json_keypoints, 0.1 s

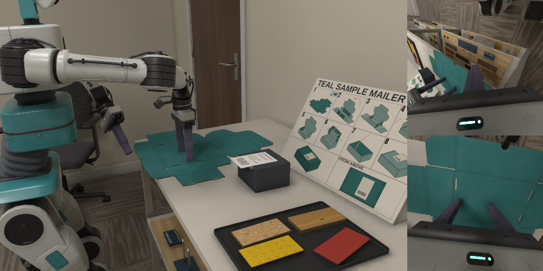R 480 -63 15, 0 0 -100, 1 100 0, 84. L 300 85 7, 25 -59 -77, -27 72 -64, 0. Base. Camera 146 -1129 462, 34 88 -33, 93 -37 -5
{"right": {"points": [480.1, -62.6, 134.9, 479.5, -114.7, 14.8, 480.6, -10.4, 14.9]}, "left": {"points": [270.3, 155.9, 98.9, 297.8, 92.6, 0.2, 303.2, 78.2, 13.0]}, "base": [0.0, 0.0, 0.000]}

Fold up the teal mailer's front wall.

{"right": {"points": [480.6, -64.0, 124.9, 479.5, -115.7, 4.8, 480.5, -11.6, 5.1]}, "left": {"points": [267.5, 157.0, 73.7, 299.9, 86.4, -18.4, 305.6, 73.5, -4.3]}, "base": [0.1, 0.1, 0.000]}
